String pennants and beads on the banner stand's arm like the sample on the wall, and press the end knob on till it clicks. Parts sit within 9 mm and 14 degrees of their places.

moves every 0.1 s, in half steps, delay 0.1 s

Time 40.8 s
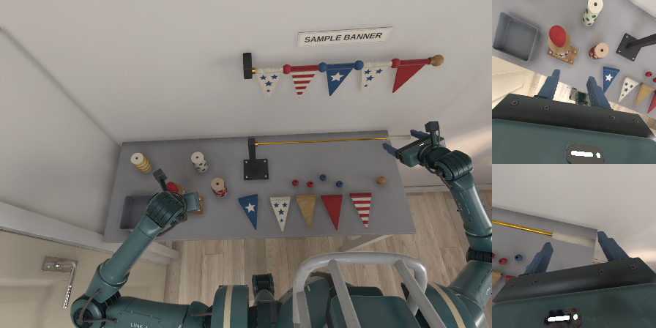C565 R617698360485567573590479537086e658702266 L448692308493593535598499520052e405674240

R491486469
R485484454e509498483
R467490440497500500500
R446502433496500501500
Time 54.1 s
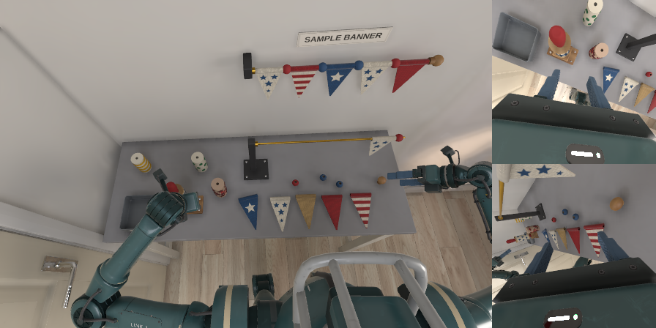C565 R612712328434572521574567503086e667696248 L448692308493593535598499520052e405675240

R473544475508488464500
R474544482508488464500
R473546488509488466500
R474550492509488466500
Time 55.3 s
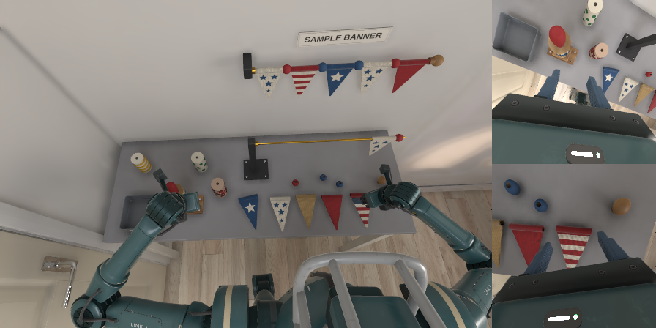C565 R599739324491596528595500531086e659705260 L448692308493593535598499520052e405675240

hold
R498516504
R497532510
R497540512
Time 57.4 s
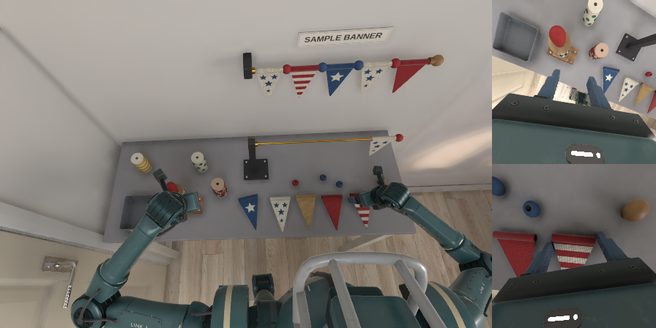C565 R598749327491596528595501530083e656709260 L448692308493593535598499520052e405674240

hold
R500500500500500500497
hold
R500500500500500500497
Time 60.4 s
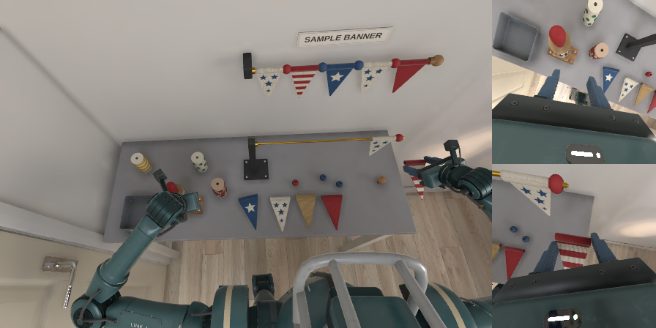C565 R630703342488578561592486537062e671683246 L448692308493593535598499520052e405674240

R511482577519496498500
R501490560514498499500
R496496538
R497498515504500499497
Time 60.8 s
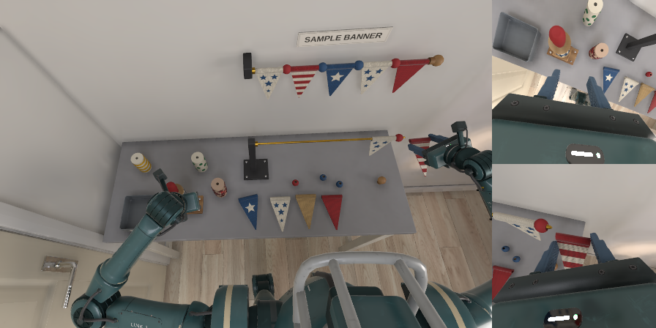C565 R633698358485570570590481538060e667690256 L448692308493593535598499520052e405674240

hold
hold
hold
R493502500500500500497
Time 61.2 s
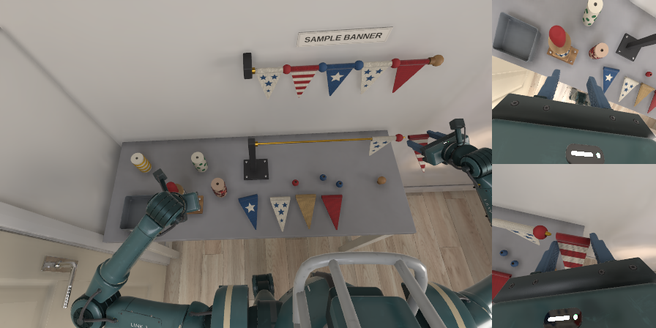C565 R633698360485568572590480538058e666691257 L448692308493593535598499520052e405674240

R484500499
R477500500
R473500501
R467500500500498500497
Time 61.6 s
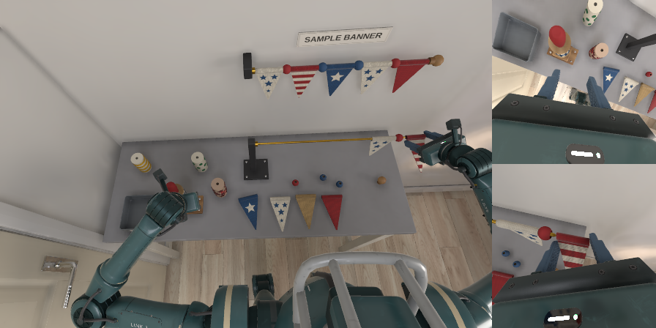C565 R630698360485568572590479538057e665692258 L448692308493593535598499520052e405674240

R460500500
R457500500500500500500
R460500500
R469500499
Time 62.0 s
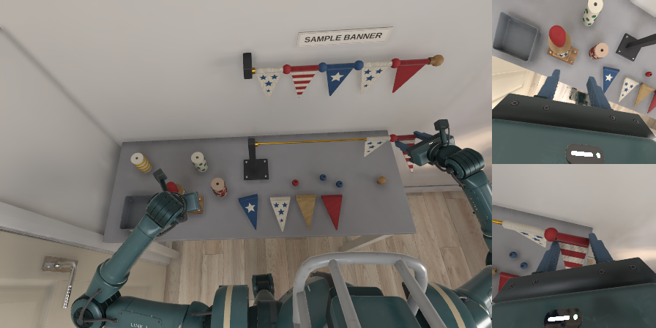C565 R621698360485568572590479538055e663694262 L448692308493593535598499520052e405675240

R477500500500500500497
hold
R497500500
hold
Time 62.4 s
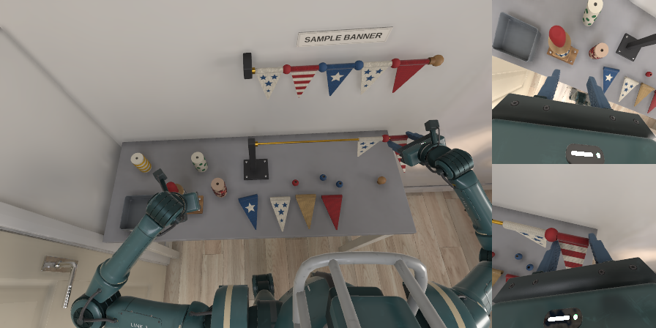C565 R617698360485568572590479538054e661695265 L448692308493593535598499520052e405675240

hold
R500500500500500500497
R500500500500500500533
hold
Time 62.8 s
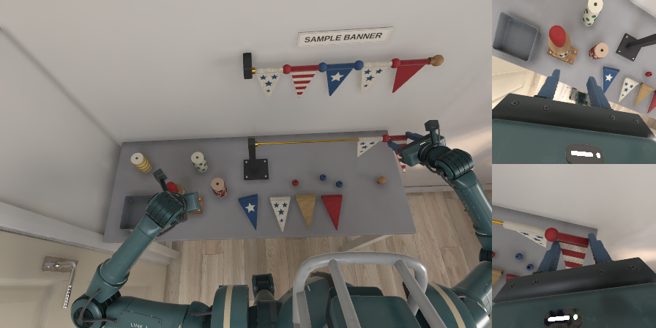C565 R616698360485568572590479538053e661695265 L448692308493593535598499520052e405675240

hold
hold
hold
hold
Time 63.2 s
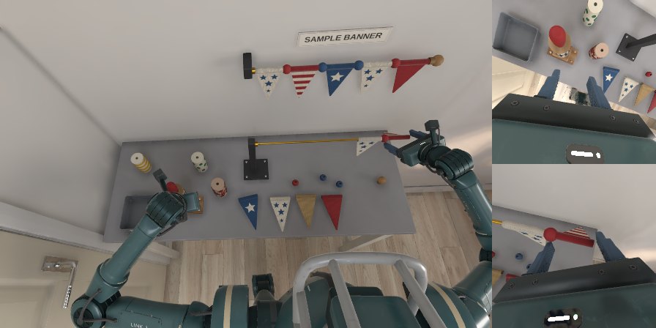C565 R616698360485568572590479538084e661695265 L448692308493593535598499520052e405674240

hold
hold
R499500498
R500496493
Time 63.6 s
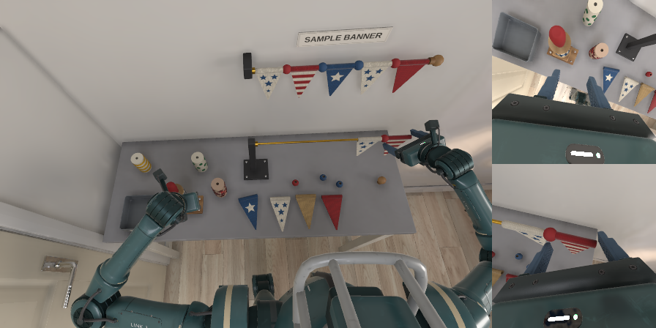C565 R616698360485568572590479538086e661695265 L448692308493593535598499520052e405674240

R495494481
R486494465496502501500
R474500449491506502500
R457514440487508503500
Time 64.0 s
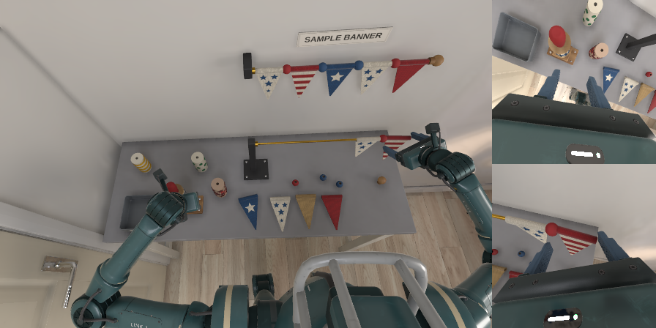C565 R615697355486569571590480538086e663694263 L448692308493593535598499520052e405674240

R444534440482512503500
R435550449479514506500
R433562455478514504500
R434568463478514504500
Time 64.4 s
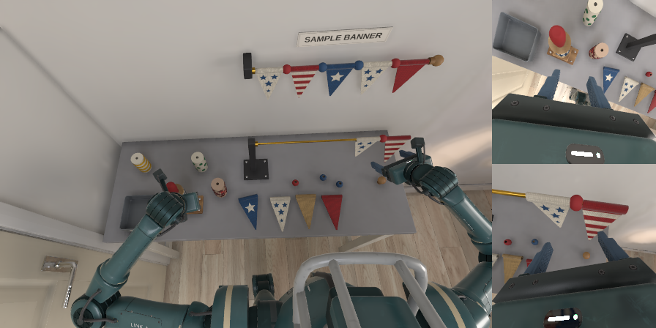C565 R604703343490577563594486532086e660697265 L448692308493593535598499520052e405675240

R436574469476514505500
R439578476476514505500
R443580485478514504500
R448584495478514504500
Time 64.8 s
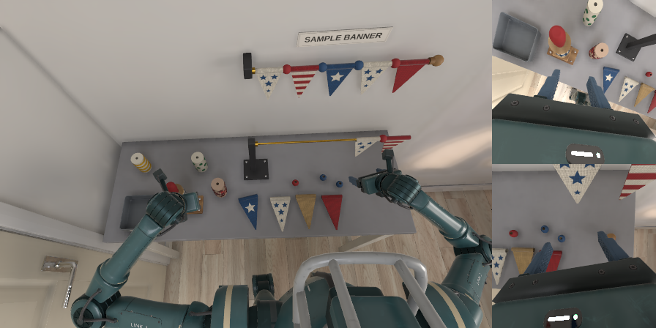C565 R590719335493586550597494523086e651705273 L448692308493593535598499520052e405675240

R458582502479512506500
R472568509484510505500
R483548511490508503500
R492524506
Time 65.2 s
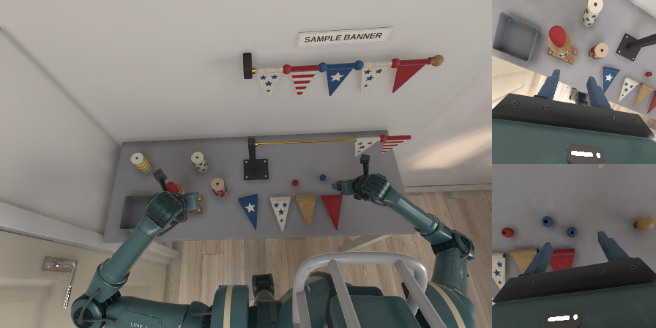C565 R580737336495593536599500513086e641714277 L448692308493593535598499520052e405675240

hold
R500498500500500500500
hold
hold
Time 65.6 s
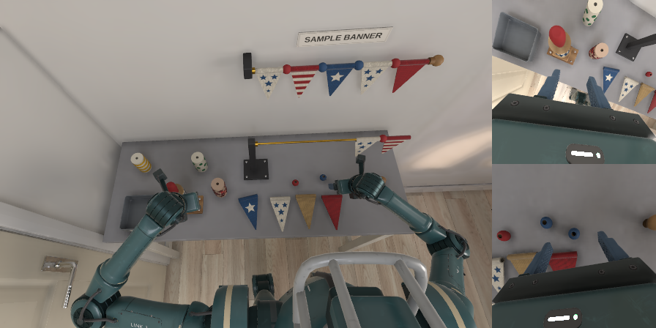C565 R580739336495593535599501512086e641714277 L448692308493593535598499520052e405674240

R501508504500500500460
R500520507500500500460
R499534511500500500460
R498540517500498500465
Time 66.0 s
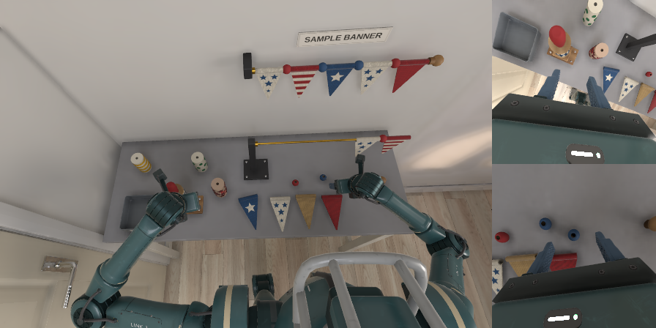C565 R580741337495593535599501512074e640715276 L448692308493593535598499520052e405674240

R498534514
R499524508500500500500
R501512504
hold
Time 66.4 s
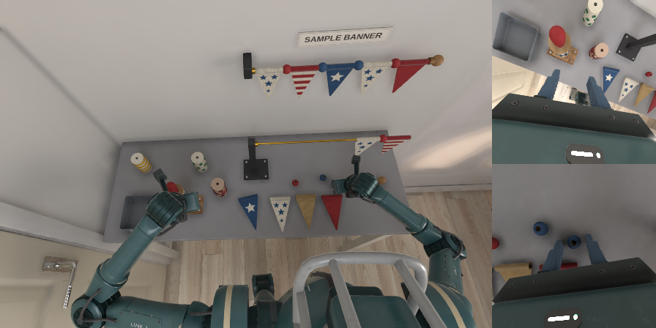C565 R579749340495594535599501513039e639717276 L448692308493593535598499520052e405674240

R500500500
hold
R500500500500500500461
hold
hold
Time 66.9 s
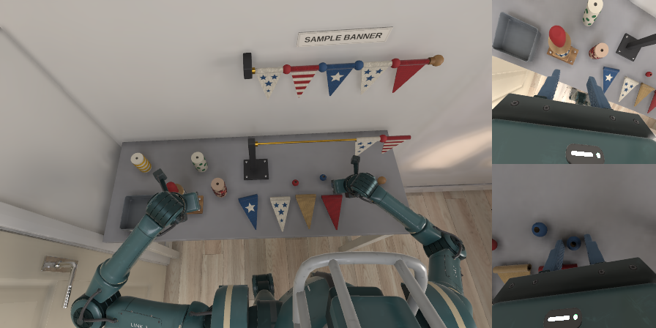C565 R579749340495594535599501513033e639717275 L448692308493593535598499520052e405674240

hold
hold
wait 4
R500498500
R500494497
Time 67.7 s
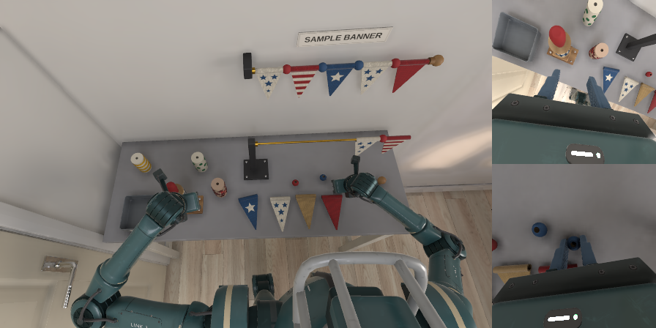C565 R579749340495594535599501512023e639717275 L448692308493593535598499520052e405674240

R504480495500500503500
R508468491498502507500
R515456486497504515500
R522448483495504524500e529492478
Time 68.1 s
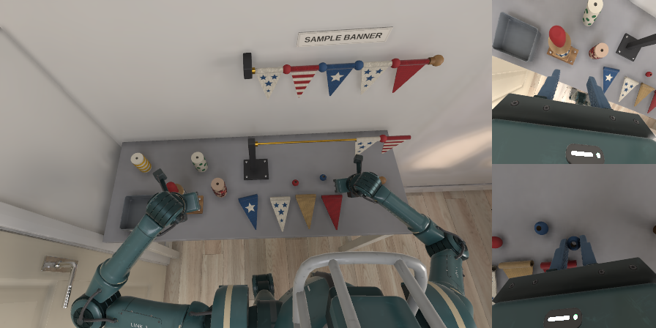C565 R580745339493594534599503512023e641715275 L448692308493593535598499520052e405674240

R529446485495504529500
R535446486493506533500
R540448490491506534500
R542452493492506536500
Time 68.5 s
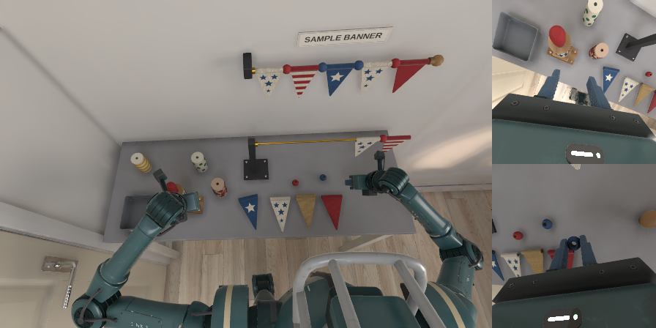C565 R587733336475592531597524508023e649713269 L448692308493593535598499520052e405675240

R546454495494508535500
R546454495494508535500
R549456498494506535500
R550458499494506535500
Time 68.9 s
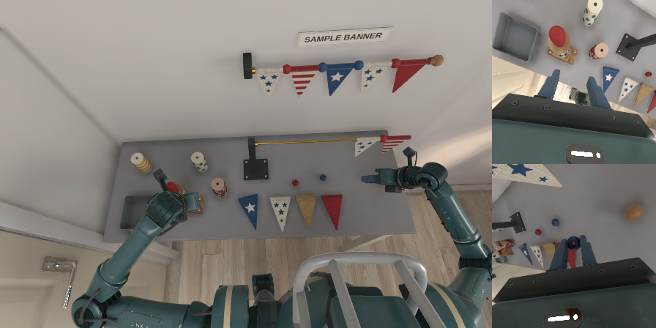C565 R596722334453583528587549500023e657709260 L448692308494593535598499520052e405675240

R551458501492506536500
R551460504492506536500e504502482
R553462507494506535500e500506490
R552464508493506533500e499504496
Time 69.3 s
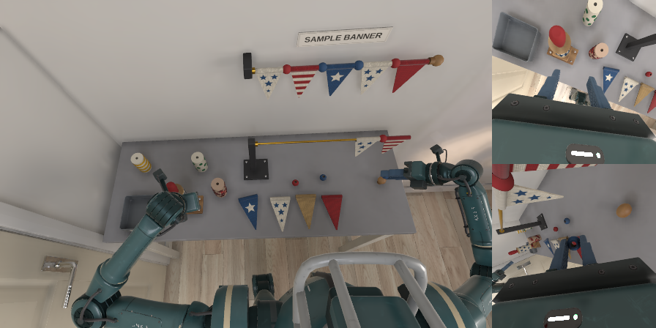C565 R608713335433569526570571493023e660708254 L448692308494593535598499520052e405675240

R551464511493506533500
R552464515494508535500
R553466520492508536500
R551466524492506536500
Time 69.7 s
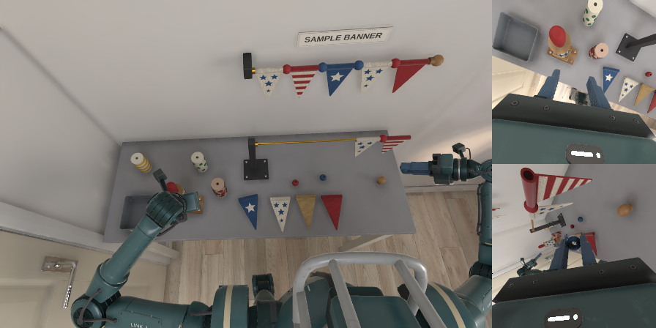C565 R619705337418551527549586486023e660708254 L448692308494593535598499520052e405675240

R546468530494506535500
R540470540493508533500
R529476548493508533500
R520482553494506532500
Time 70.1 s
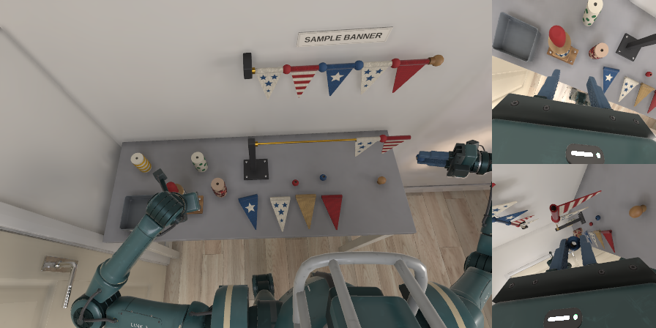C565 R631697345408526529520595478023e656707264 L448692308493593535598499520052e405675240

R511490547495506529500
R502492539496506521500
R499496521499504511500
hold
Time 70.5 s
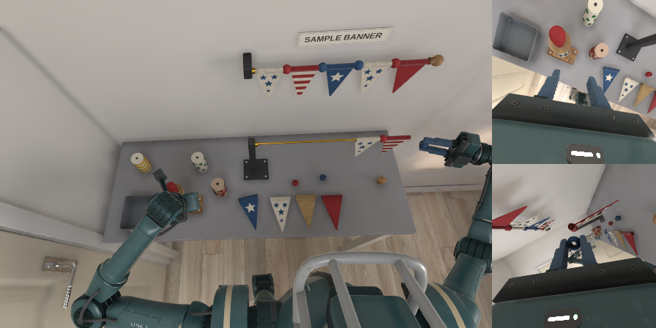C565 R632694355406509532501597474023e652706271 L448692308493593535598499520052e405675240

R500502500
hold
R500502503
R494504515
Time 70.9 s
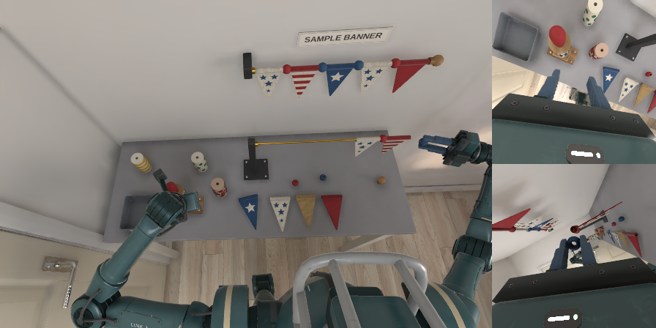C565 R632695355406508533500597474023e652706271 L448692308493593535598499520052e405675240

R485506527
R476508528
R469506522
R466502511
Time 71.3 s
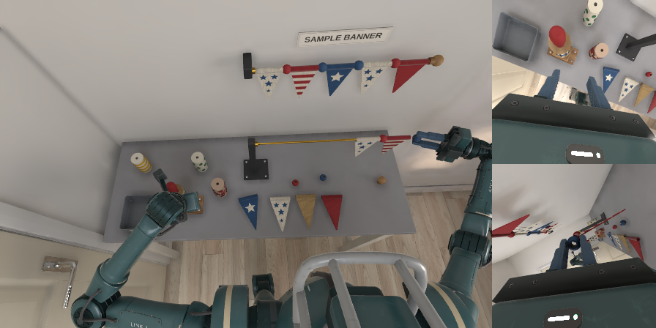C565 R627696361406508532500597474023e649706275 L448692308493593535598499520052e405675240

R465500504
R460500500
R459500499e488522497
R464500500
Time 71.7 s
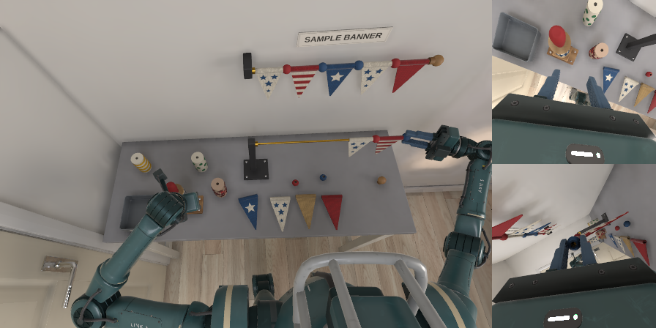C565 R620696361406509532500597474023e648708274 L448692308493593535598499520052e405675240

R472500499
R484502499500498500500
hold
hold
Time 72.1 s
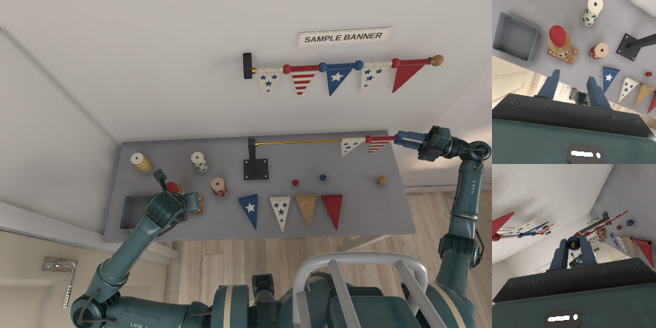C565 R615696361406509532500597474023e646711274 L448692308493593535598499520052e405674240

R500500500
R500500500500500500540
R500500500500500500540
R500500500500500500540
R500500500500500500540
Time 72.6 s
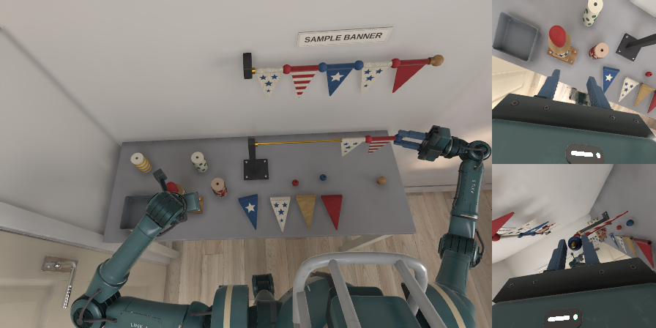C565 R615696361406509532500597474033e646711274 L448692308493593535598499520052e405674240

R500500500500500500540
R500500500500500500534
hold
hold
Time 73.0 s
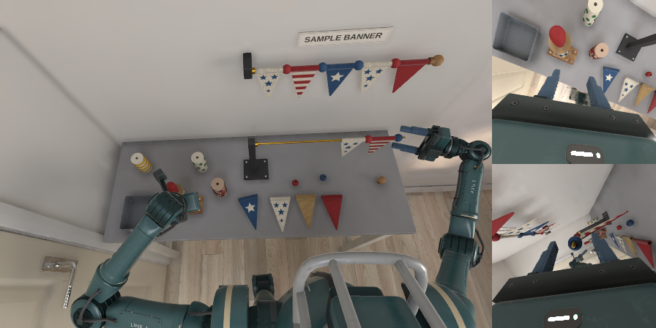C565 R615696361406509532500597474074e646711274 L448692308493593535598499520052e405674240

hold
hold
hold
R499500496
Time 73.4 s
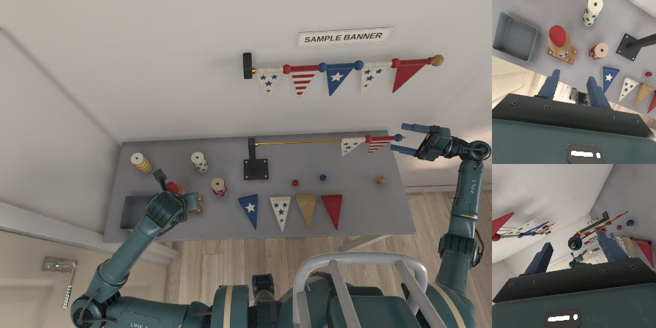C565 R615696361406509532500597474085e646711274 L448692308493593535598499520052e405674240

R497500490500500497500
R497502477501498494500
R492504463502496493500
R478508451504494489500
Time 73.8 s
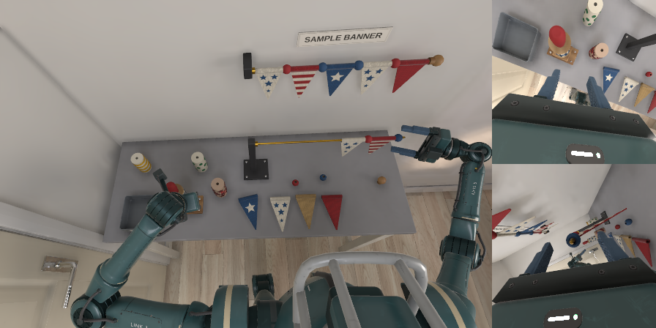C565 R614696358406511531502597474085e647712272 L448692308493593535598499520052e405674240

R462510444507492482500
R441514442510490477500
R423516446513488470500e505516471
R411520450513486467500
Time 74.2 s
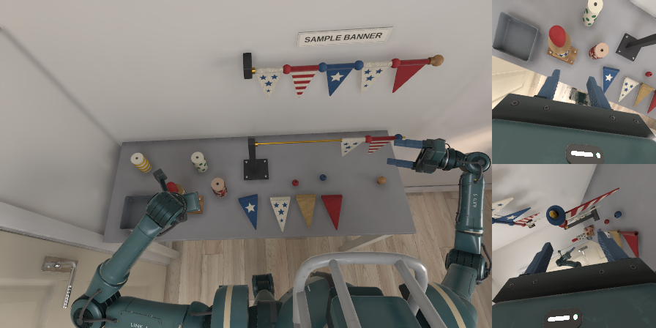C565 R606699346406521527516597480085e650716263 L448692308493593535598499520052e405674240

R406520456513486470500
R405522462513486470500
R403522466511486469500
R403522469511486469500
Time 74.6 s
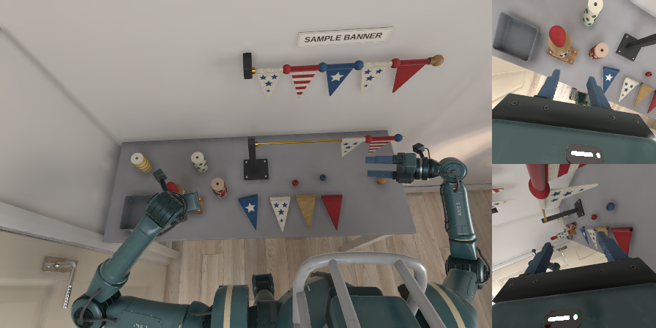C565 R584704335412543520543590494085e650717262 L448692308493593535598499520052e405675240

R403522471513486467500e473500541
R402522474513486467500
R402522474513486470500
R403524479513486470500
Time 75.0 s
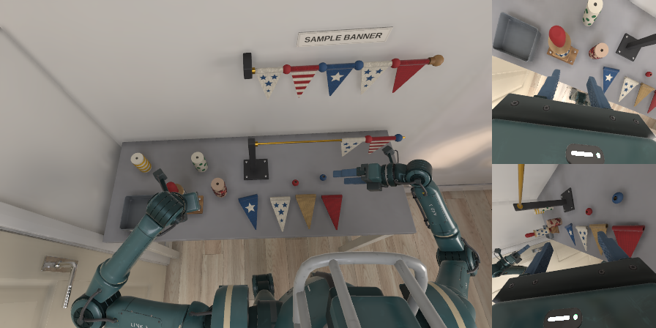C565 R565708329422560517561579506085e645716269 L448692308493593535598499520052e405675240

R403526481511486469500
R403526481511488469500
R404526483513488470500
R404528483513486470500
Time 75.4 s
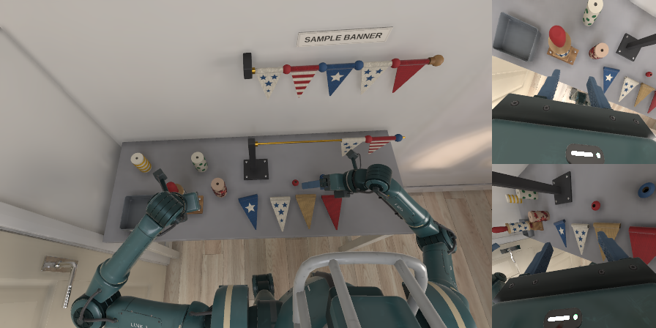C565 R543714325436575516577561520085e632715283 L448692308493593535598499520052e405675240

R405530487513486470500
R406534489513488470500
R407536491513488470500
R407538493513488470500
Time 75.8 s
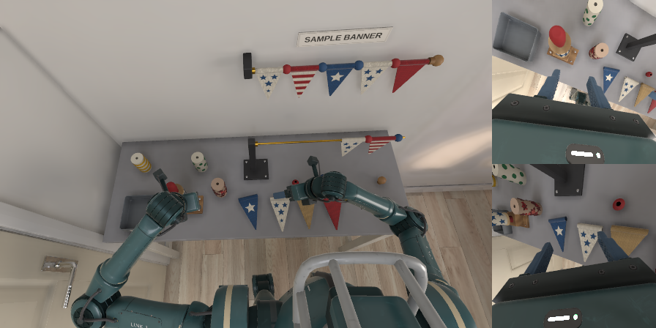C565 R520722321455587519586537535085e606709297 L448692308493593535598499520052e405675240

R409542499511488469500
R415548504513486470500
R424554510511486471500
R443552514509490476500
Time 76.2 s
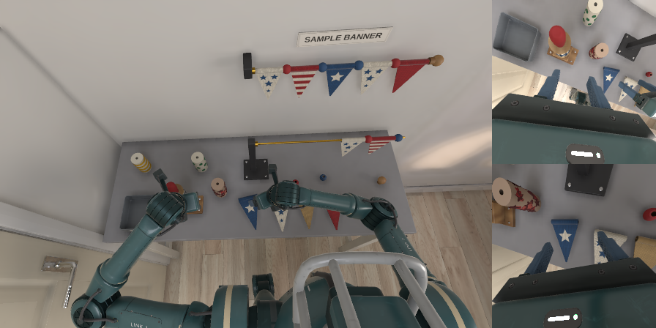C565 R500732321474593524588512546085e583703300 L448692308493593535598499520052e405675240

R461542515507492482500
R480524510504496492500
hold
hold
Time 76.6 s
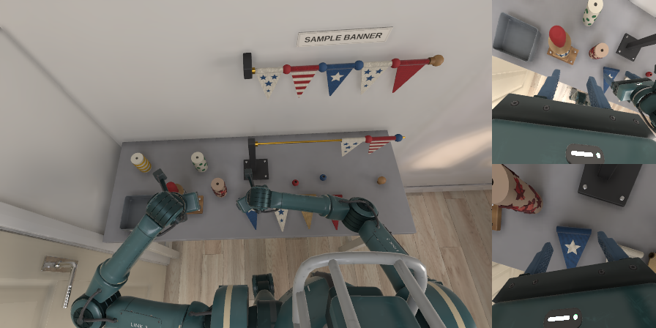C565 R493739323484595527586500550085e576701299 L448692308493593535598499520052e405675240

R500500500
R498502501500500500500
R498516504
R498532507
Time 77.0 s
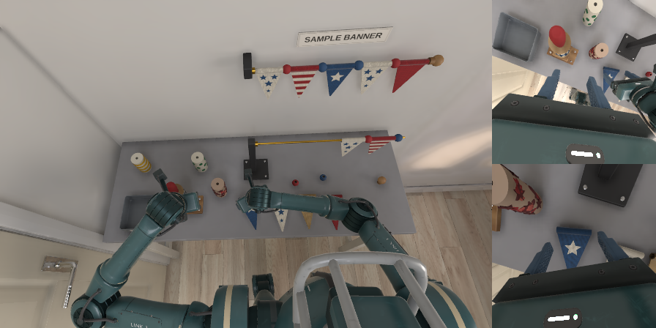C565 R493739323484595528586500550085e575701299 L448692308493593535598499520052e405674240

R496538508
R494536509
R496528508
R498518507
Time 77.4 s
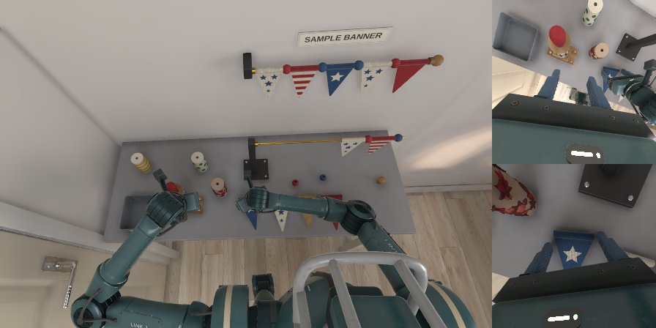C565 R492748325484595527586500550085e575704297 L448692308493593535598499520052e405674240

R500508503
hold
hold
R500502500500500500497
hold
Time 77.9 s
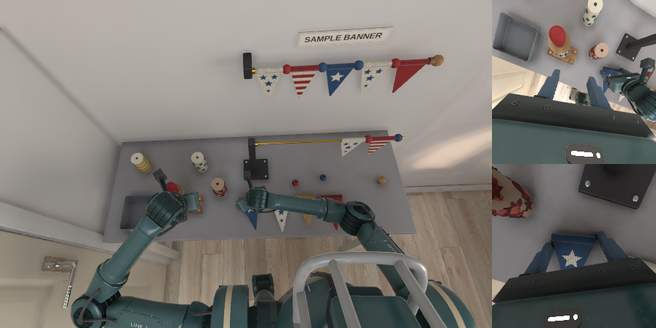C565 R492749326484595528586500550085e575704297 L448692308493593535598499520052e405674240

hold
R500502500500500500497
hold
R500502500500500500497
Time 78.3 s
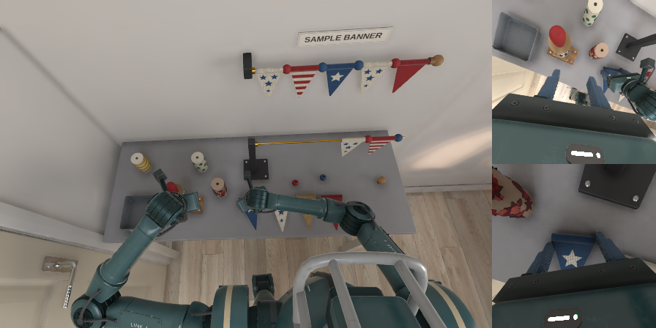C565 R492749326483595528586500550080e575704297 L448692308493593535598499520052e405674240

hold
R500502500500500500497
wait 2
R500502500500500500497
hold
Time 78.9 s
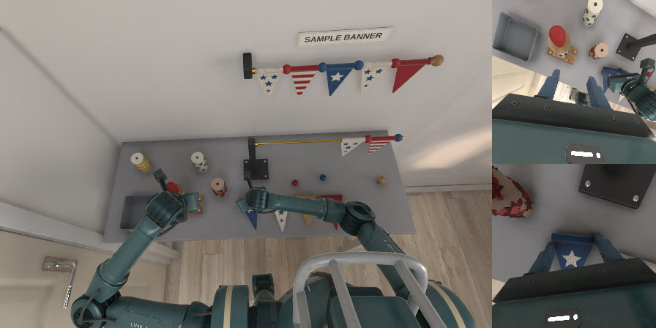C565 R492749326483595528586500550073e575704297 L448692308493593535598499520052e405674240

hold
R500502500499500498497
hold
R500502500500500500500
R501502502500500500497
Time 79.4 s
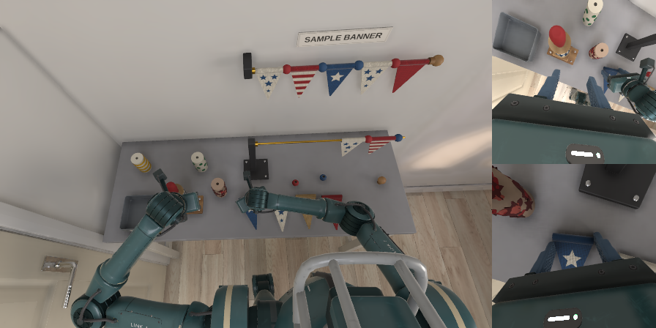C565 R492749326484595527586500550071e574704297 L448692308493593535598499520052e405674240

hold
R501498502
R506490501500500500497e504504499
R513476500
